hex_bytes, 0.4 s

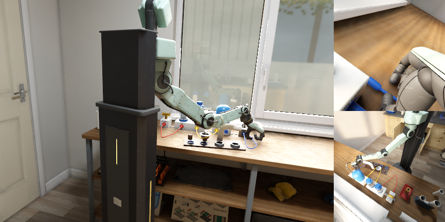R 642 540 1475, 2 98 19, 99 0 -11, 12, tips 23 35 128, 23 79 130, 8 53 89, -14 49 79. Base. Camera 542, 1 23 97, 100 -4 0

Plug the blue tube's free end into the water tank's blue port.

80E81B7FC7B17E9953E5B800800800800800800800800800800800800800800800
